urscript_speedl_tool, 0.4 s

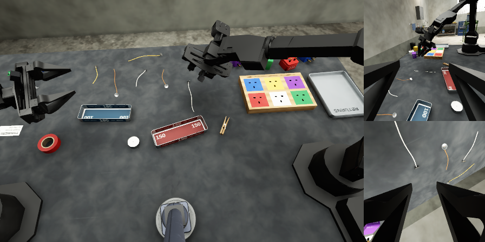R 41 487 504, -32 81 50, -90 -42 12, 33. L -283 366 341, 93 8 37, 35 15 -92, 66. Camera 1421, -1 85 53, 100 1 0

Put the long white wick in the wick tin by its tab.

speedl(in_tool([0.023, -0.004, 0.081, 0.20, -0.44, -0.47]), a=5) # right
rq_move(126) # right
speedl(in_tool([0.000, 0.000, 0.000, 0.00, 0.00, 0.00]), a=5) # left
rq_move(0) # left
